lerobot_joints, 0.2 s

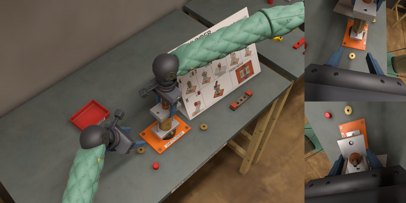R joints -46 145 59 107 -57 79 -21, 708 -122 1026, 0 0 -100, 99 -17 0, 59. L joints 96 43 -83 105 -55 64 -42, 734 25 990, -12 -70 -71, -99 17 0, 64. Torso joints 456. Base. Camera 257 503 2060, 39 -47 -79, -79 -61 -2
{"right_j1.pos": -45.5, "right_j2.pos": 144.8, "right_j3.pos": 59.1, "right_j4.pos": 107.0, "right_j5.pos": -56.9, "right_j6.pos": 79.1, "right_j7.pos": -21.5, "right_grip.pos": 53, "left_j1.pos": 96.0, "left_j2.pos": 43.3, "left_j3.pos": -82.5, "left_j4.pos": 104.8, "left_j5.pos": -55.0, "left_j6.pos": 64.3, "left_j7.pos": -41.5, "left_grip.pos": 58, "t1.pos": 455.5, "forward.pos": 0.0, "left.pos": 0.0, "turn_left.pos": 0.0}

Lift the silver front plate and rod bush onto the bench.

{"right_j1.pos": -43.7, "right_j2.pos": 145.0, "right_j3.pos": 61.2, "right_j4.pos": 104.3, "right_j5.pos": -54.6, "right_j6.pos": 83.1, "right_j7.pos": -22.6, "right_grip.pos": 44, "left_j1.pos": 96.7, "left_j2.pos": 42.8, "left_j3.pos": -82.9, "left_j4.pos": 104.7, "left_j5.pos": -55.5, "left_j6.pos": 64.8, "left_j7.pos": -40.7, "left_grip.pos": 58, "t1.pos": 454.6, "forward.pos": 0.0, "left.pos": 0.0, "turn_left.pos": 0.0}
